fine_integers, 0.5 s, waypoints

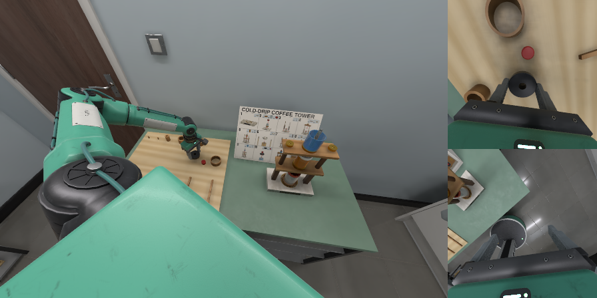R 487 -311 1148, 0 0 -100, 0 -100 0, 110. L 451 531 786, 0 -1 -100, -100 -1 0, 58. Base. Head 38 49. Camera 116 49 1477, 51 41 -76, 62 -78 0
48694,-31073,114835,-31414,3,42,11000,45125,53150,78615,22272,-22140,126,5794,0,0,0,6682,8541

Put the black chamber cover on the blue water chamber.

48679,-31128,114828,-31407,4,21,11000,50070,39555,90203,22259,-22131,112,5203,-9,1,-3,6676,8540
